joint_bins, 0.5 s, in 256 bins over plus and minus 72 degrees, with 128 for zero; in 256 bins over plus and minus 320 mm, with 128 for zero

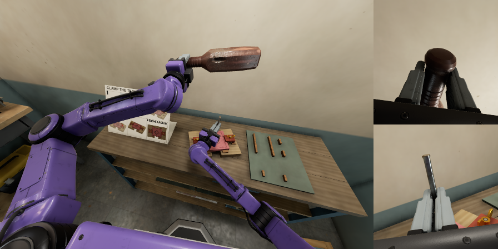R joints 28 8 126 91 -94 98 49, 609 -92 148, 89 -46 4, -46 -89 0, 7. L joints 92 41 107 118 -12 83 150, 607 79 465, 99 -13 5, -3 15 99, 34. Torso joints 793. Base. Camera 129 11 649, 67 10 -73, 14 -99 0

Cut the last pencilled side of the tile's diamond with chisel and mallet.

128 128 128 128 128 128 128 1 96 135 97 130 75 119 147 0 128 128 128 128
